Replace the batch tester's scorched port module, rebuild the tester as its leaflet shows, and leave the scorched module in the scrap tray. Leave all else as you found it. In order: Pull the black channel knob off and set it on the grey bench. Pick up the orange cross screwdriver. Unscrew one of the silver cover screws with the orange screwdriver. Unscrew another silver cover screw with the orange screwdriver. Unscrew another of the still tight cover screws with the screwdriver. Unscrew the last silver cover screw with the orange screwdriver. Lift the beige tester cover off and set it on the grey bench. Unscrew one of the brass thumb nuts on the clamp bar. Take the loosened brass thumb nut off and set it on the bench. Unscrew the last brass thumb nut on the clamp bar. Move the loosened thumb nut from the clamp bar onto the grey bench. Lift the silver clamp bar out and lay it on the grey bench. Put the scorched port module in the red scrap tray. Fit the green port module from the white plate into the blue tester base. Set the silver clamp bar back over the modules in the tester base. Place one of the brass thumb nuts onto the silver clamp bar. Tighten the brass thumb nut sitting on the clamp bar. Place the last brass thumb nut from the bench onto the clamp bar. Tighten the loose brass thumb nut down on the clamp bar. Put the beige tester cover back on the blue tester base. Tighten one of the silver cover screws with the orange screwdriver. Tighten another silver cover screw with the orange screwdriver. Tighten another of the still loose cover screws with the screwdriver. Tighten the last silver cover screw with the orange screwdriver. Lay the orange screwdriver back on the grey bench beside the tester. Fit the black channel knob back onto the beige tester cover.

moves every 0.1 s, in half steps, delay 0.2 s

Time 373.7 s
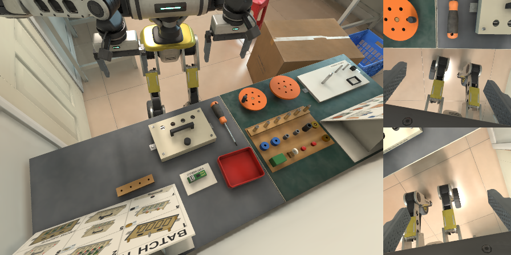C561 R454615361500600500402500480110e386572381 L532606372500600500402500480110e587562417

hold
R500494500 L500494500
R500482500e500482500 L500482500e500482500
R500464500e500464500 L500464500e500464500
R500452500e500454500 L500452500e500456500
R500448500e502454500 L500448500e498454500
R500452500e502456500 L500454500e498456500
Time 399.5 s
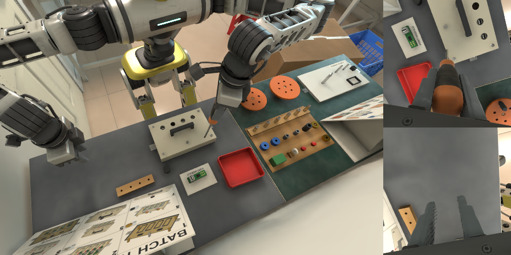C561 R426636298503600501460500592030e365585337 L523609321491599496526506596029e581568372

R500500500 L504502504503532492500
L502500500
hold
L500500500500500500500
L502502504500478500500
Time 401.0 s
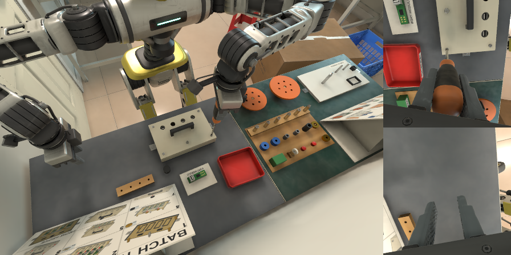C561 R424637297500600500460500592030e365585338 L526614325500600500488500599029e580566372

L498506500500394500500
L498506500500394500500
L500506498500394500500e498484504
L500506498500394500500
L500506498498394500500
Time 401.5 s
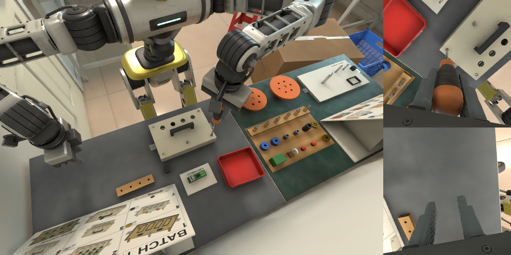C561 R424637297500600500460500592030e365586338 L526615324500600501415500553029e579563372

L500506498498394500500
L500506498500392500500e496480506
L500506498500392500500
L500506498498394498500
L500506498498394498500e494480506
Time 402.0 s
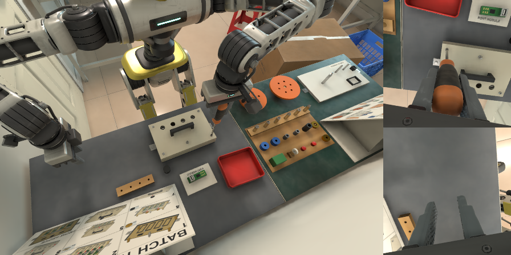C561 R424637297500600500460500592030e365585338 L526615324499600501409500458029e578559373

L500506498500394500500
L502506498500394500500
L502506498498394500500e491474507
L502506498498416500500
L500506498500458498500
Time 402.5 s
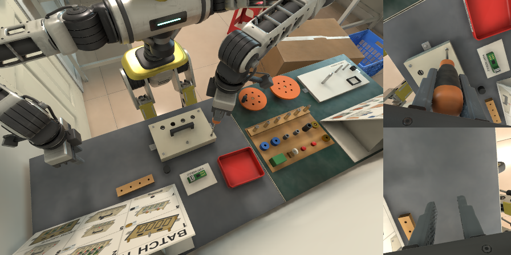C561 R424637297500600500460500592030e365586338 L526615324499600501486500401029e576554375

hold
hold
hold
L500498500
L500492500498508500500
L500492502498550500500
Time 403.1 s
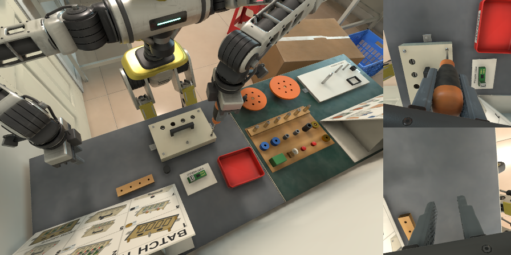C561 R424637297500600500460500592030e365585338 L526615324499600501514501401029e575550375

L500496502500596500500
L500498500500616500500e507522492
L500500500500618500500
L500500502500618500500
L500500502500618500500e505522492
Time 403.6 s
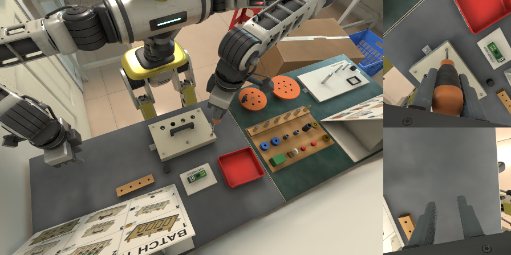C561 R424637297500600500460500592030e365585338 L526613324500600500447500415029e577554375

L500500500502618500500
L500500500500620500500
L500500502500620500500e504516496
L502500502500618500500
L502500500500618500500
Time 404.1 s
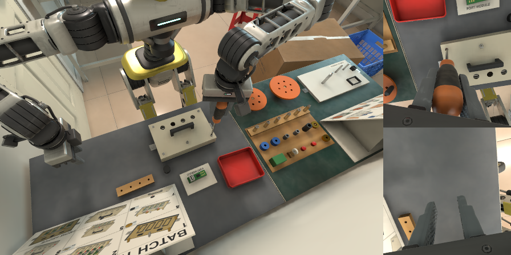C561 R424637297500600500460500592030e365586338 L526614324500600500401500511029e579561373

L502500498500618500500e502516496
L502500500500620500500
L500498500500620500500
L500500500500618500500e500512496
L500500498500618500500
